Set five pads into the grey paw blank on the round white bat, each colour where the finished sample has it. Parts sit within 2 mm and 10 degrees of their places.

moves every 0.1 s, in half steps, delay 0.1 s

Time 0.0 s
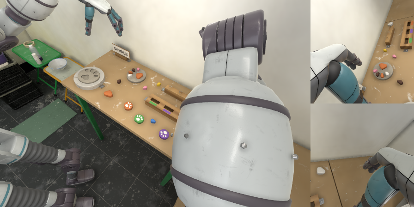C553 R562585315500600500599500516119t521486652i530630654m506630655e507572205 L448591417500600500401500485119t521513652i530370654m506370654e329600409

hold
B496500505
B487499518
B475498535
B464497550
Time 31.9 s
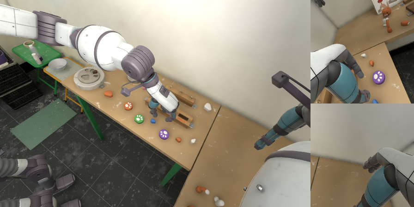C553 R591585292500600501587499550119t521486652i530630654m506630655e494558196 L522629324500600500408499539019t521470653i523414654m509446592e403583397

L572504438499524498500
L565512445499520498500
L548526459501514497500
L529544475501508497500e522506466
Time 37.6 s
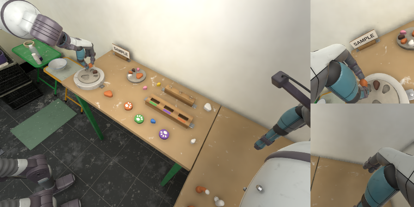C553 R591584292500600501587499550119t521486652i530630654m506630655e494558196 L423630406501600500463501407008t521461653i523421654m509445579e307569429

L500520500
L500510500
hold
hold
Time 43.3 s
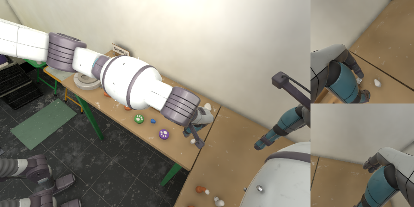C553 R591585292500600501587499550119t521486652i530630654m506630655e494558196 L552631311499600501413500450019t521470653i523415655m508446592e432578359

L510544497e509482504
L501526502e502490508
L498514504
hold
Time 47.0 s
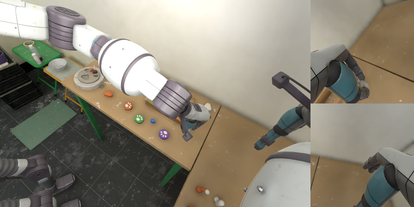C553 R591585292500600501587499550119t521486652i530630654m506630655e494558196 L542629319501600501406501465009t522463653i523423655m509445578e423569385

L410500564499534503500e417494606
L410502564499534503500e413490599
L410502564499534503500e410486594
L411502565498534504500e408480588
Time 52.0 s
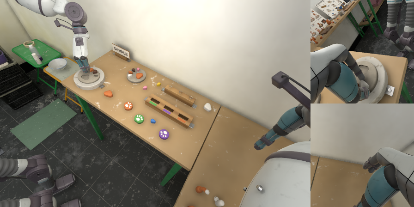C553 R591585292500600501587499550119t521486652i530630654m506630655e494558196 L416638407500600500475500597011t521464653i523422655m509445578e312540438

Lt500501500i500499500
Lt500503500i499496500
Lt500507500i499491500m500501503
Lt500507500i498488500m500500507
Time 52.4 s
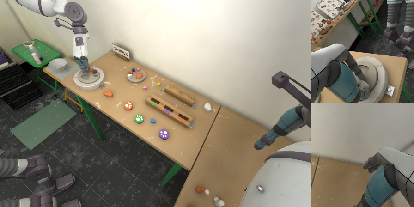C553 R591585292500600501587499550119t521486652i530630654m506630655e494558196 L416637407500600500475500597013t521466653i523421655m509445578e312540438

Lt500504500i499490500m500500507
Li499493500m500500508
Li500498500m500500507
L500498500i500503500m500501506
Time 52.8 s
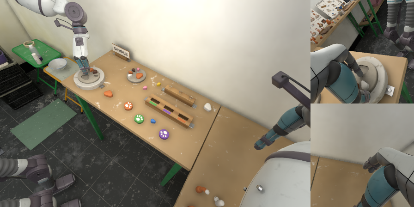C553 R591585292500600501587499550119t521486652i530630654m506630655e494558196 L416637407500600500475500597025t521472653i522408655m509445586e312540438

L500490500
L500480500i500504500
L502466499
L508458498499496498500t500498500i500502500
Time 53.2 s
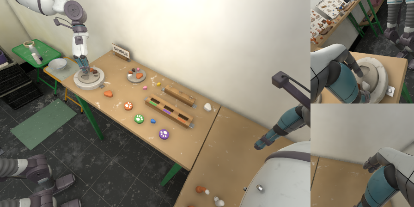C553 R591585292500600501587499550119t521486652i530630654m506630655e494558196 L416634407500600500475500597023t521472653i522411655m509446592e310539438

L525470494499486498500i500502500
L543488490500474500500t501494499i501506499m500500499
L567498483500458500500t500499500i500501500m500499501
L586500476500446500500e535504504
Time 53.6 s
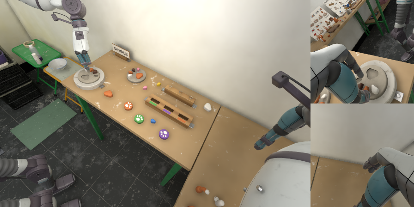C553 R591585292500600501587499550119t521486652i530630654m506630655e494558196 L423629405500600500461500592017t522469653i523416654m509446592e313539438

L596500473500442500500i500499500e545504505
L600498472501440497500e547508504
L594502474501442497500e549506503
L588500475501446497500
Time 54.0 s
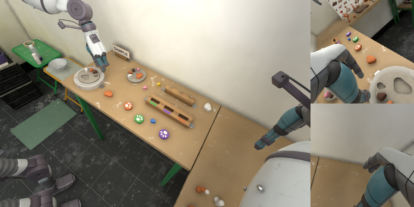C553 R591585292500600501587500550119t521486652i530630654m506630655e494558196 L444629399499600500425499567019t521470653i523415654m509445593e324541440

L584498477501448497500e551518500
L584500477502448496500e550544493
L588500475502446496500e552568485
L594498474502442496500e563580476
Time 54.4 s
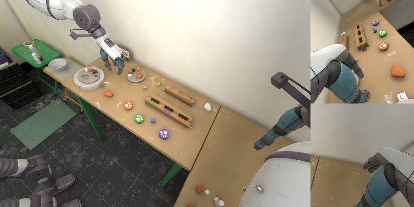C553 R591585292500600501587500550119t521486652i530630654m506630655e494558196 L462629395499600500405499533020t521470653i523415654m509445593e336549438

L598500473502438496500e580576473
L603500473502438496500
L600504472503440498500
L588508475503446498500
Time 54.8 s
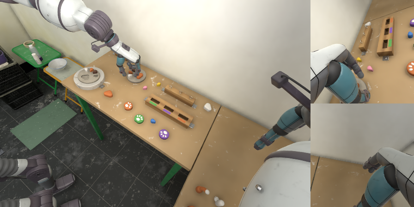C553 R591585292500600501587500550119t521486652i530630654m506630655e494558196 L481629390499600499400499493020t521470653i523415654m509445593e350561434

L570520481503456498500
L544540488503472498500
L524548493503484498500e528528476
L508538498
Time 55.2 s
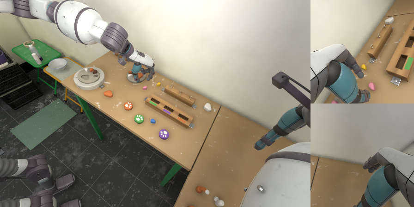C553 R591585292500600501587499550119t521486652i530630654m506630655e494558196 L497634386500600499407499462020t521470653i523415654m509445593e367571426

L500522500
hold
hold
hold
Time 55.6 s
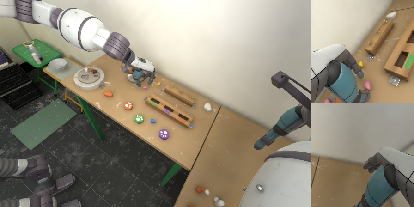C553 R591585292500600501587499550119t521486652i530630654m506630655e494558196 L497639386500600500409500459020t521470653i523415654m509445593e368573424

hold
L503506501500498500500
L505512501500496500500
L504522500
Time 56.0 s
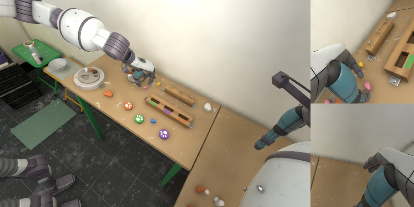C553 R591585292500600501587499550119t521486652i530630654m506630655e494558196 L498640386500600500409500459020t521470653i523415654m509445593e369573424

L503526501
L500522500
L498514501t500497500
L498508501t500494500i500504501
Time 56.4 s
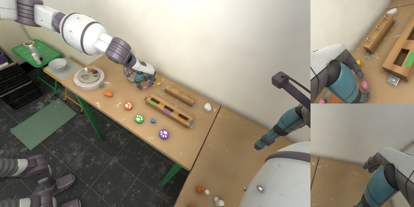C553 R591585292500600501587499550119t521486652i530630654m506630655e494558196 L498645386500600500409500458020t521470653i523415654m509445593e369576422

L500504500t500491500i501507501
Lt500495500i501510500
Lt500496500i501506500
Lt500498499i500503499
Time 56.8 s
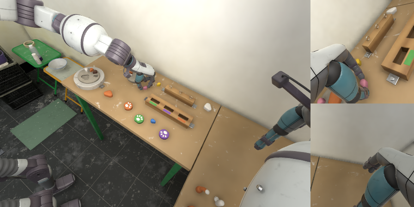C553 R591585292500600501587499550119t521486652i530630654m506630655e494558196 L498646386500600500409500458010t521463654i523421656m509445593e369576422

Lt501494498i501506498m500500498
Lt501490497i501509497m500501496
L500492500
L498478501i501509498m500500496
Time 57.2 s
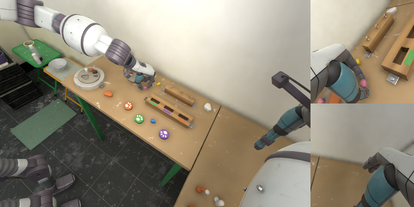C553 R591585292500600501587499550119t521486652i530630654m506630655e494558196 L498645386500600500409500458008t522462653i523422655m509446590e369576422

L496450500m500500496e499474514
L487432501500502500500m500500496e492464521
L469434507500506500500m500500496
L447450509498510501500
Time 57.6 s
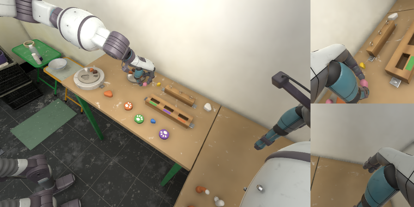C553 R591585292500600501587499550119t521486652i530630654m506630655e494558196 L497636386501600501409501458008t522462653i523422655m509446586e368572425

L422472514498516501500m500500496
L408490518500518500500
L399500519500520500500m500500496e400466532
L396500518499520503500e396458530
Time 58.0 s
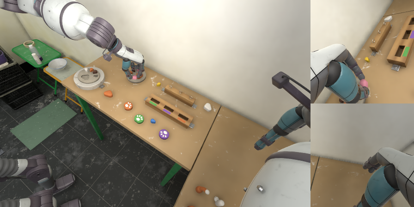C553 R591585292500600501587499550119t521486652i530630654m506630655e494558196 L479629389501600501405501470008t522462653i523422655m509446581e347564433

L397500520499520503500m500499498e394456522
L396500518498520501500e393454516
L395502519498520501500
L395504519497520502500
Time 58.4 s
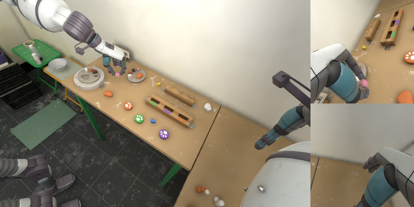C553 R591585292500600501587499550119t521486652i530630654m506630655e494558196 L456629393501600501401501485009t522462653i523422655m509445579e323554437

L402500519497520502500
L410500517498518501500
L427502511498514501500
L450506509498510501500
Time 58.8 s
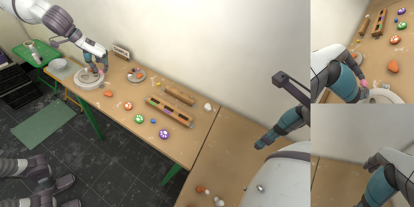C553 R591585292500600501587499550119t521486652i530630654m506630655e494558196 L438629396501600501400501497009t522462653i523422655m509445579e307546436

L474518507
L490528503
L498526501
L500518500
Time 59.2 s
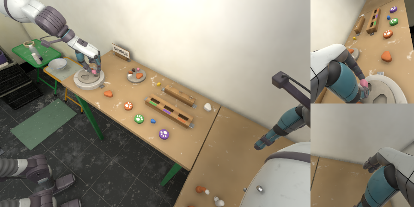C553 R591585292500600501587499550119t521486652i530630654m506630655e494558196 L430632397501600500400501502009t522462653i523422655m509445579e301543435

L500510500
hold
hold
hold
